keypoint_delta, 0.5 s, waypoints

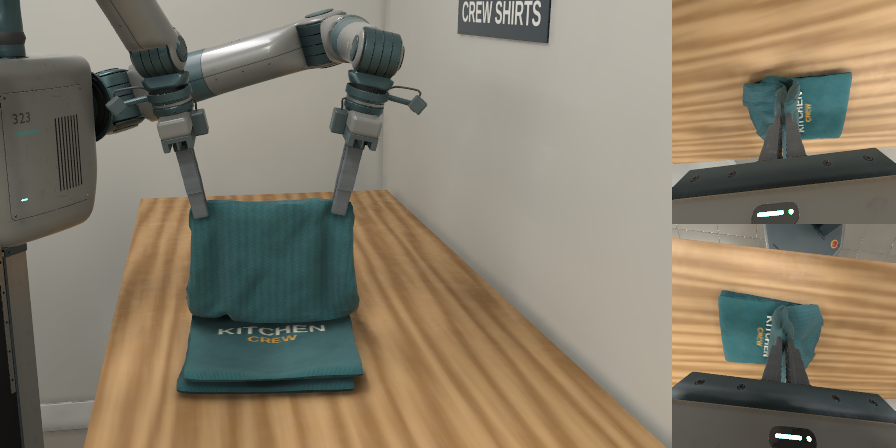R -222 322 1319, 19 97 12, -11 -10 99, 7. L 6 323 1344, -23 97 8, 11 10 -99, 7. Base. Camera 564, 0 26 97, 100 0 0

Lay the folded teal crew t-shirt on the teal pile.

R518638328494497538496491527 L518638330495496537496491527 B500500500
